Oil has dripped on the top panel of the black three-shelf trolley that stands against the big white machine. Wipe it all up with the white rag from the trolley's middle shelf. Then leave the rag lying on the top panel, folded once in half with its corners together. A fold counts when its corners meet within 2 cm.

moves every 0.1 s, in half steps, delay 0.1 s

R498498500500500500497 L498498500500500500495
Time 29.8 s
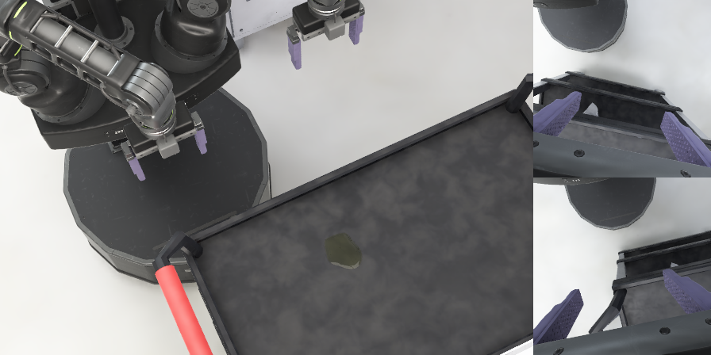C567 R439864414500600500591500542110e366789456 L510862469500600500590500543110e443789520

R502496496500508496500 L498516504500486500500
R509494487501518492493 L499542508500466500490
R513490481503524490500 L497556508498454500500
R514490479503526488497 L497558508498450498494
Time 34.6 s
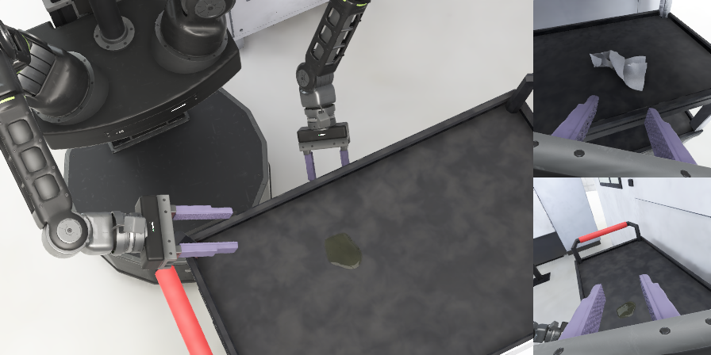C567 R469841372592538515516500401049e370796436 L515970441513560421402521500065e527853524

L501506484
L503516458498496504509
L505524437498494506500
L507528429498494506504
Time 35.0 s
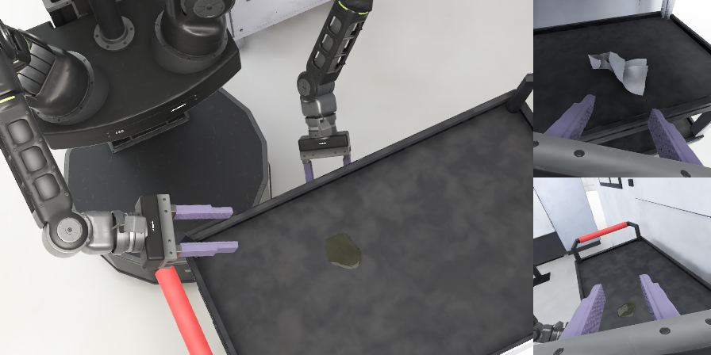C567 R470841372592538514516500401049e370796436 L515973435513560421402518498074e528856522

R496498502 L504528427498494506500
L505528429498494506504
L507526429496494506500
L506528427497494508504
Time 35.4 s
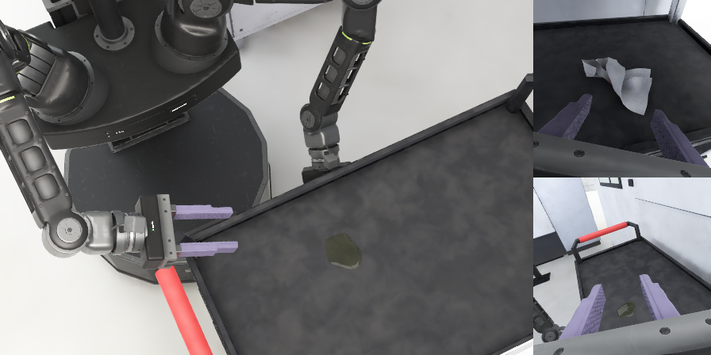C567 R469841372592538514516500401049e370796436 L517980418513559420401513493082e529866512

L504530427499494508500
L507532431498494506500
L507534435498496504500
L506538441e484544453
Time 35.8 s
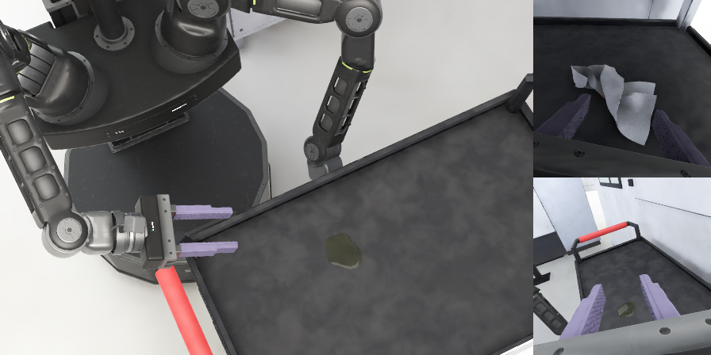C567 R469841372592538514516500401049e370796436 L518987402513558420401507489086e528877502

L504540454500498502500e483542457
L504534470500498502503
L504526480
L503522484
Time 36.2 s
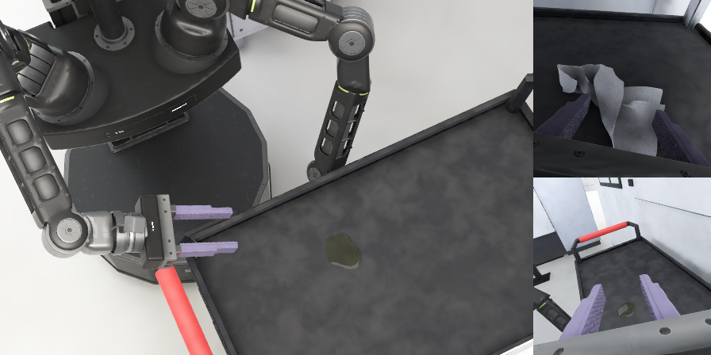C567 R469841372592538514516500401049e370796436 L520996392513558420401505488086e524886494

L501514490
hold
L500504502
hold
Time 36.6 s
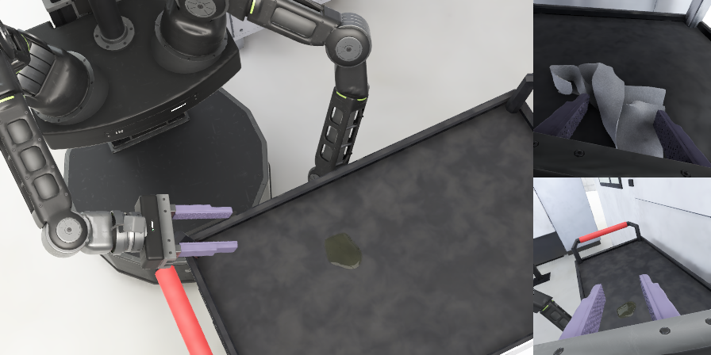C567 R469841372592538515516500401049e370796436 L520998390513558420401505488089e523890493

hold
hold
L498504504502500498460
L498504504502500498460
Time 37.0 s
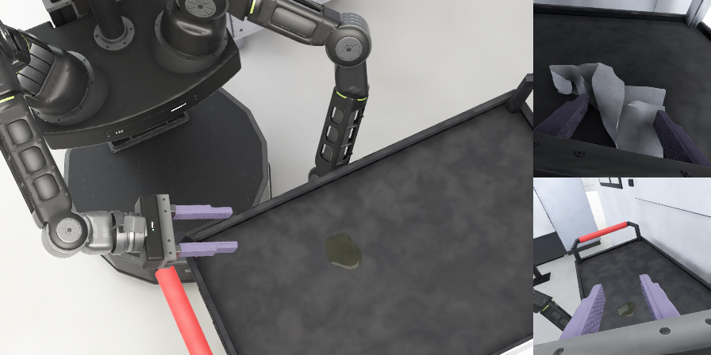C567 R469841372592538515516500401049e370796436 L520998390512558419401505488089e523890493

L500504504502500498460
hold
L500502504502500498460
L500502504502500498490
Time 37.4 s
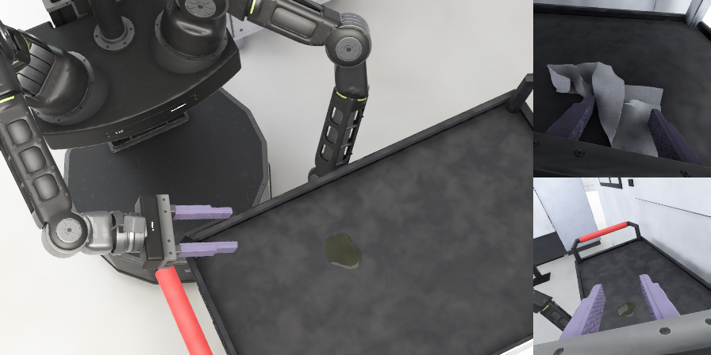C567 R469841372592538515516500401049e370796436 L520998390512558420401505488069e523890493

L502502504502500498490
L502502504500500498490
L500502502500500498490
L498502502502500498490
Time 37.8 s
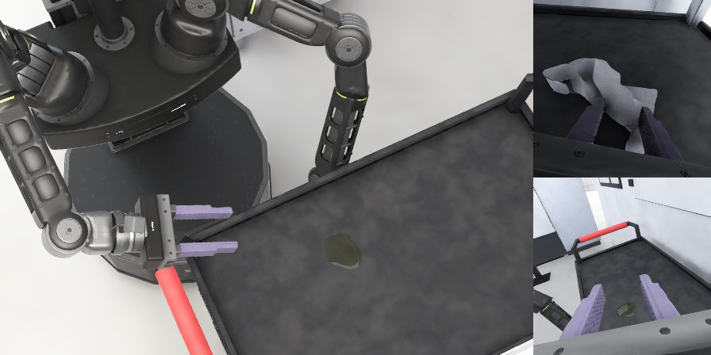C567 R469841372592538515516500401049e370796436 L520999390512558419401505488042e523890493

L500500504502500498490
L500500504500500500490
L500500504500498500490
L500500502502498498490
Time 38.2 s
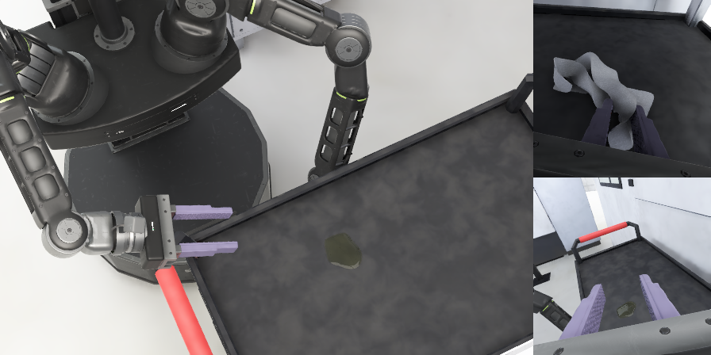C567 R469841372592538515516500401049e370796436 L520999390513558420401505488023e523890493

L500500502502500498491
L500500502500500500491
L500500502500500500495
hold
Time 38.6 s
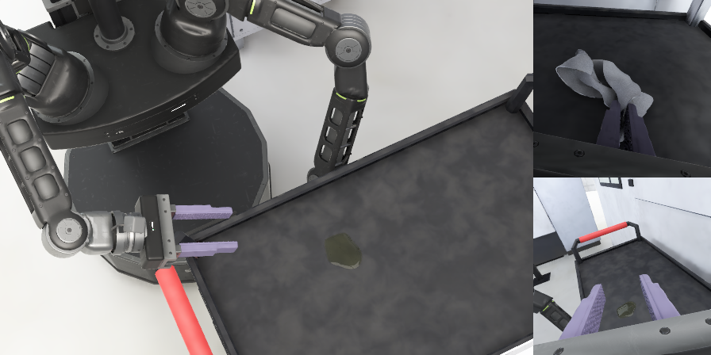C567 R469841372592538515516500401049e370796436 L520999390513558420401506488004e522890492

hold
hold
hold
hold
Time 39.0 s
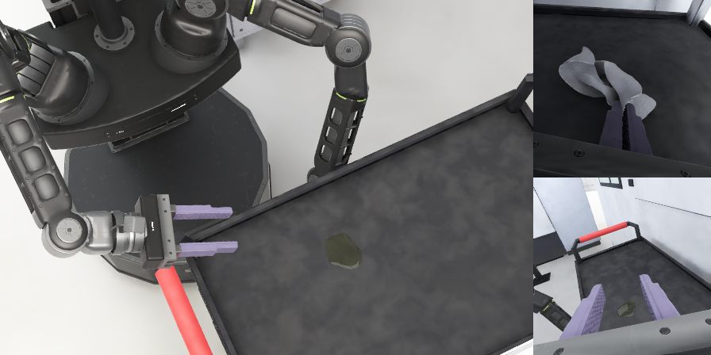C567 R469841372592538515516500401049e370796436 L520999390513558420401506488004e522890492

hold
hold
hold
hold
